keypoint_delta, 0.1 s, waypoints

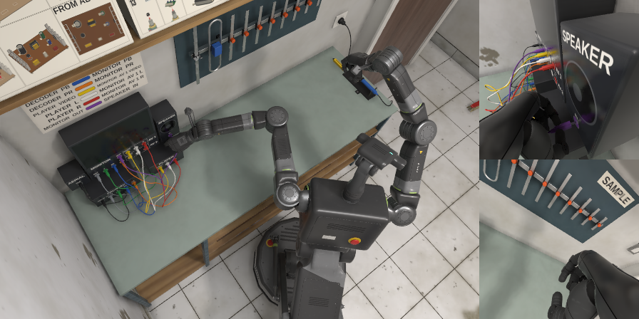R 482 1075 904, 0 100 0, -40 0 92, 8, tips 18 31 106, 18 64 108, 7 43 74, -10 40 66, -22 39 60. L -213 1468 816, -28 87 41, 82 0 57, 0, tips 18 -35 106, 19 -57 107, 7 -45 63, -10 -43 56, -22 -42 51. Base. Camera 1604, 6 89 45, 100 -6 0

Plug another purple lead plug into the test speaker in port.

R499500501502501495499501504t500500500i500500500m500500499r500500500l500500500 L499499504503499502496499497t503482490i503517488m500500500r500500500l501500499 B500500500
